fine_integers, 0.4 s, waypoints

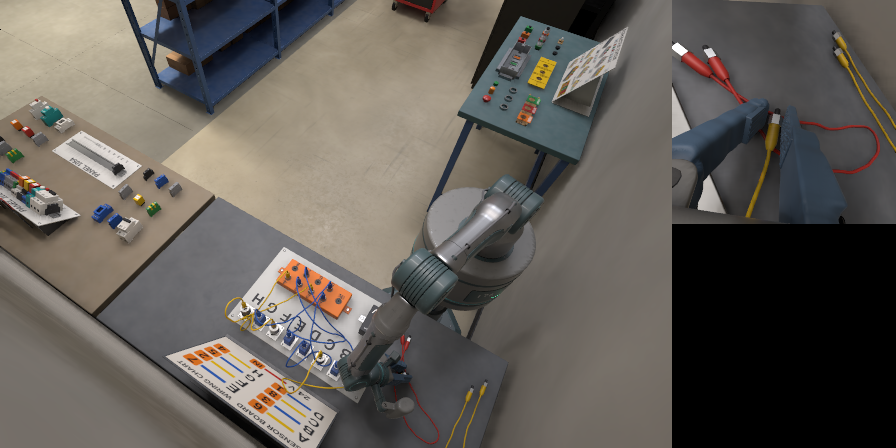R 320 -319 21, 8 72 -69, 99 2 14, 20. Base. Camera 493 -655 1254, -52 18 -84, 25 97 5
32047,-31920,2117,-17148,-18571,-8713,2050,0,0,0

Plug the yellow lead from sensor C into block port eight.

32075,-31908,1973,-17159,-18557,-8699,18,18,10,2
